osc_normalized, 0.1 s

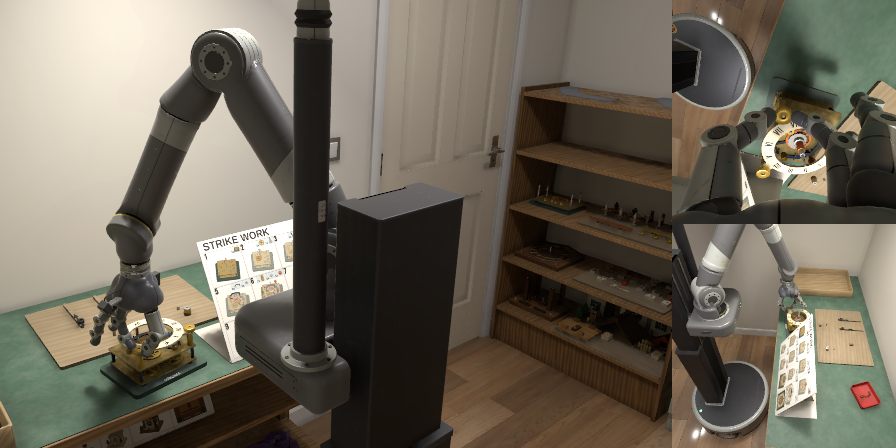R 419 246 115, 6 3 -100, 92 38 7, 19, tips 0 -22 176, 30 95 176, 0 20 178, -30 103 174. Base. Camera -746 699 842, 71 -61 -35, -65 -76 3

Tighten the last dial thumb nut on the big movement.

[0.000, 0.000, 0.000, 0.000, 0.000, 0.000, 0.75, 0.000, -0.033, 0.010, 0.000, 0.000, 0.000, 0.000, 0.045, 0.013, 0.000, 0.000, 0.000, 0.000, 0.000, 0.000]
